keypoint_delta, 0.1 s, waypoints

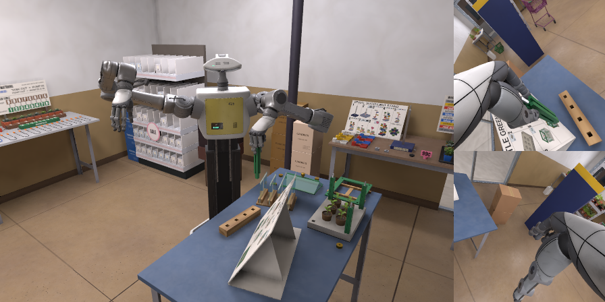R -437 369 1262, 0 100 0, -10 0 -99, 104, tips 9 -10 133, 25 112 135, 6 113 135, -11 113 131. L 120 482 1213, 0 100 -1, 67 1 74, 7, tips 16 -33 134, 17 -64 136, 7 -49 67, -11 -47 60. Base. Camera 851, -1 37 93, 100 2 0

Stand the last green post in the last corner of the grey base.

R500500500500500500501500500t500500500m500500500 L580460498496500498504500510t501488497i502512496m500501501r500500500 B500500500
